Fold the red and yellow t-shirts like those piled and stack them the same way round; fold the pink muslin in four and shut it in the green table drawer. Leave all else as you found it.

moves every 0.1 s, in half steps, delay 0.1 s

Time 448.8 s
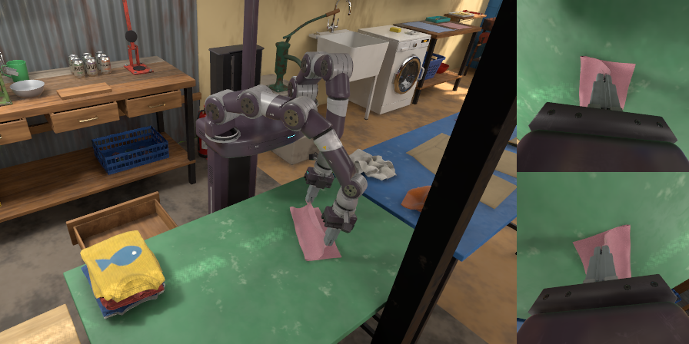C533 R570711476483598498402482488002e538611510 L561712534477597497597523511002e569587552

R518526508502498491500 L513526509501496504500
R516524506501496494500 L510524508
R514524507 L508522506499498502500
R510522508 L508522506
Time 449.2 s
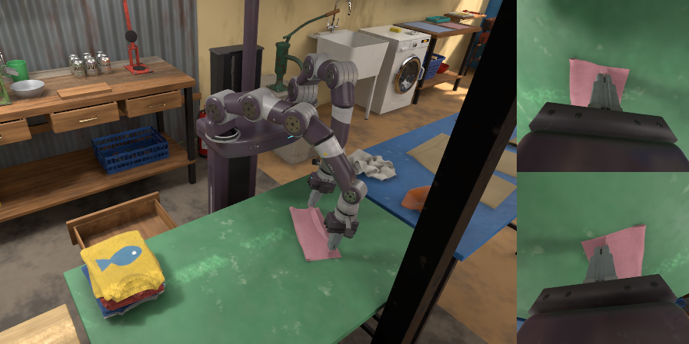C533 R575717477487599499402487486002e539616510 L564718535474597497596526513002e574593552

R510520506500498500500 L508520506500498502500
R507516504 L503514503
R505512503 L500510502500498500500
hold
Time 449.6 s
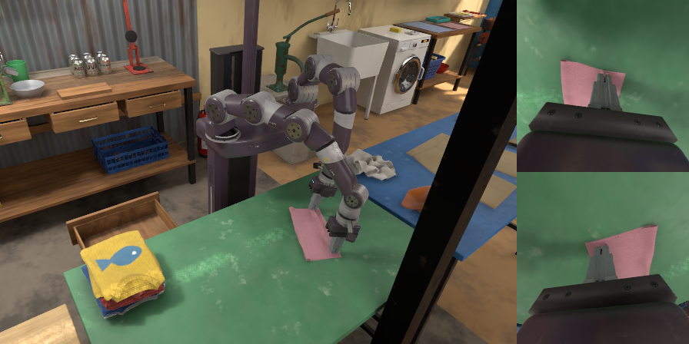C533 R577721478487599499402487485002e540621511 L565722536473596497595528514002e576598551

R499500502
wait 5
R498498500
hold
hold
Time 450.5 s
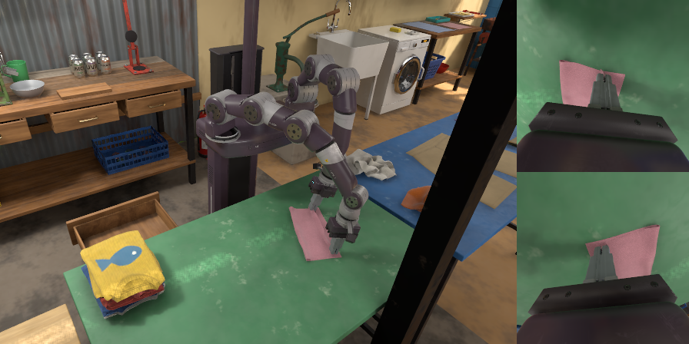C533 R577722478487599499402487485002e541622511 L565722536473596497595527515002e576598551

R499498502500500498528 L499500502500500500528
hold
hold
hold
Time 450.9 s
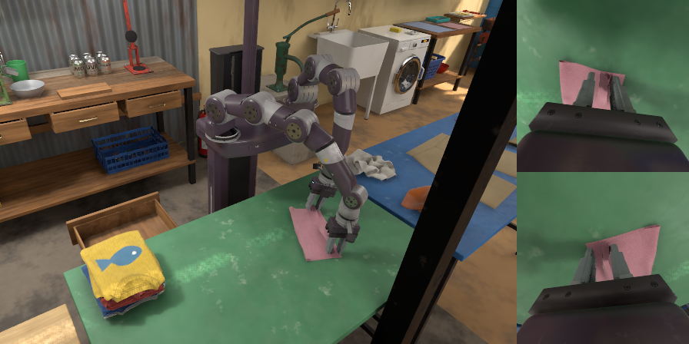C533 R577722478488599499402488485030e541621511 L565723536473596497595527515030e576598551

R498498500
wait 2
L500498502
hold
R500498502 L500498502
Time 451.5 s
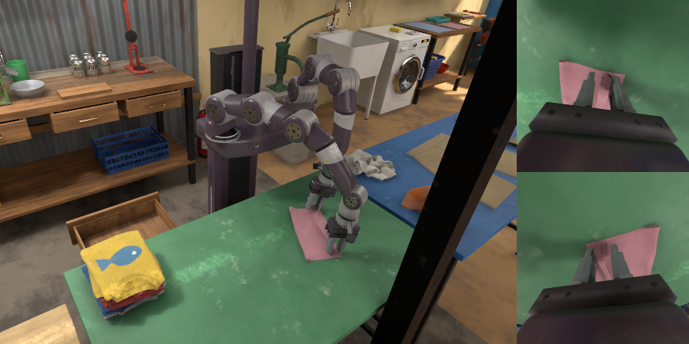C533 R577722478488599499402488485030e540622511 L565722536473596497595528515030e576598551

L502498501
R500496502 L502498501
R502494501 L503498503
R503494503 L503496503
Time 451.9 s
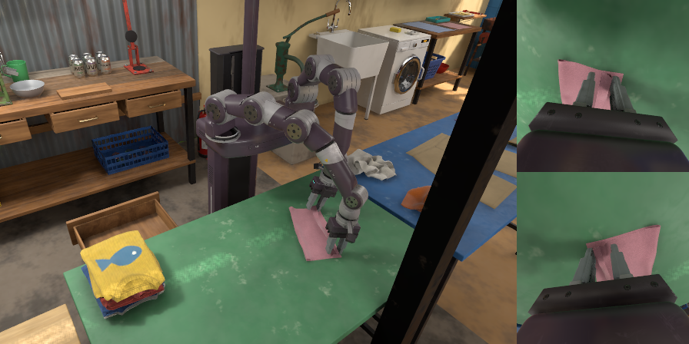C533 R577722478488599499402488485030e541622511 L566722536473596497595528515030e577598551

R503494503 L503494503
R500490502 L503494503
R500490502 L502494501
R500490502 L502492501
